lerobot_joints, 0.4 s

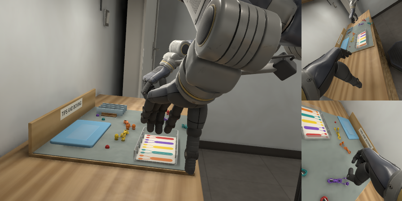R joints 73 87 -101 112 84 -42 -1, 450 -212 86, 2 3 -100, 77 64 3, 8, tips 17 31 106, 18 63 107, 6 44 74, -10 40 66, -21 39 59. L joints 15 107 113 90 -95 -115 -164, 349 393 146, 8 -18 -98, -40 89 -20, 96, tips 15 12 123, 21 -106 124, 4 -106 125, -13 -107 122, -28 -104 102. Torso joints 507. Base. Camera 352 852 313, 10 -97 -21, -99 -11 8
{"right_j1.pos": 73.4, "right_j2.pos": 87.2, "right_j3.pos": -101.2, "right_j4.pos": 111.7, "right_j5.pos": 83.6, "right_j6.pos": -41.5, "right_j7.pos": -0.5, "right_grip.pos": 8, "right_thumb_x.pos": 17.2, "right_thumb_y.pos": 30.8, "right_thumb_z.pos": 106.2, "right_index_x.pos": 18.0, "right_index_y.pos": 63.4, "right_index_z.pos": 107.5, "right_middle_x.pos": 6.5, "right_middle_y.pos": 43.5, "right_middle_z.pos": 74.1, "right_ring_x.pos": -9.8, "right_ring_y.pos": 39.9, "right_ring_z.pos": 66.3, "right_little_x.pos": -21.5, "right_little_y.pos": 39.3, "right_little_z.pos": 59.5, "left_j1.pos": 15.4, "left_j2.pos": 107.0, "left_j3.pos": 112.5, "left_j4.pos": 90.4, "left_j5.pos": -95.4, "left_j6.pos": -115.4, "left_j7.pos": -164.3, "left_grip.pos": 100, "left_thumb_x.pos": 15.1, "left_thumb_y.pos": 12.0, "left_thumb_z.pos": 123.1, "left_index_x.pos": 21.1, "left_index_y.pos": -105.7, "left_index_z.pos": 124.2, "left_middle_x.pos": 4.0, "left_middle_y.pos": -106.2, "left_middle_z.pos": 125.3, "left_ring_x.pos": -12.5, "left_ring_y.pos": -106.9, "left_ring_z.pos": 121.5, "left_little_x.pos": -28.1, "left_little_y.pos": -104.4, "left_little_z.pos": 102.2, "t1.pos": 507.3, "forward.pos": 0.0, "left.pos": 0.0, "turn_left.pos": 0.0}

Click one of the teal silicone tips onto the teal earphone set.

{"right_j1.pos": 73.4, "right_j2.pos": 85.0, "right_j3.pos": -99.4, "right_j4.pos": 108.8, "right_j5.pos": 94.7, "right_j6.pos": -45.4, "right_j7.pos": -21.0, "right_grip.pos": 20, "right_thumb_x.pos": 17.2, "right_thumb_y.pos": 22.8, "right_thumb_z.pos": 107.2, "right_index_x.pos": 17.0, "right_index_y.pos": 70.4, "right_index_z.pos": 107.5, "right_middle_x.pos": 6.2, "right_middle_y.pos": 43.1, "right_middle_z.pos": 73.8, "right_ring_x.pos": -9.8, "right_ring_y.pos": 40.0, "right_ring_z.pos": 66.4, "right_little_x.pos": -21.2, "right_little_y.pos": 38.8, "right_little_z.pos": 59.0, "left_j1.pos": 15.4, "left_j2.pos": 107.0, "left_j3.pos": 112.5, "left_j4.pos": 90.4, "left_j5.pos": -95.4, "left_j6.pos": -115.4, "left_j7.pos": -164.3, "left_grip.pos": 100, "left_thumb_x.pos": 15.1, "left_thumb_y.pos": 12.0, "left_thumb_z.pos": 123.1, "left_index_x.pos": 21.1, "left_index_y.pos": -105.7, "left_index_z.pos": 124.2, "left_middle_x.pos": 4.0, "left_middle_y.pos": -106.2, "left_middle_z.pos": 125.3, "left_ring_x.pos": -12.5, "left_ring_y.pos": -106.9, "left_ring_z.pos": 121.5, "left_little_x.pos": -28.1, "left_little_y.pos": -104.4, "left_little_z.pos": 102.2, "t1.pos": 507.2, "forward.pos": -0.1, "left.pos": 0.0, "turn_left.pos": 0.0}
